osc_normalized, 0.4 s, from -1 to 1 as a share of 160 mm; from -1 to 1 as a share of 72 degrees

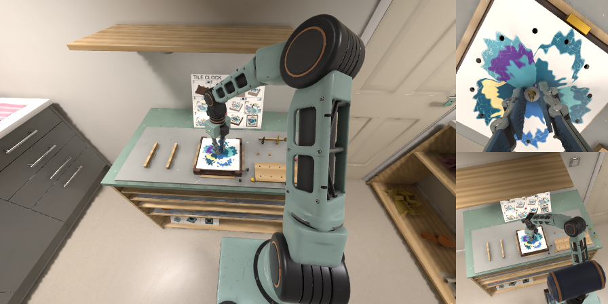R 488 212 932, 0 0 -100, 75 -66 0, 20. Base. Camera -3 140 1491, 65 4 -76, 6 -100 0

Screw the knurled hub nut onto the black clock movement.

[0.000, 0.000, 0.000, 0.000, 0.000, 0.000, 0.48, 0.000, 0.000, 0.000]
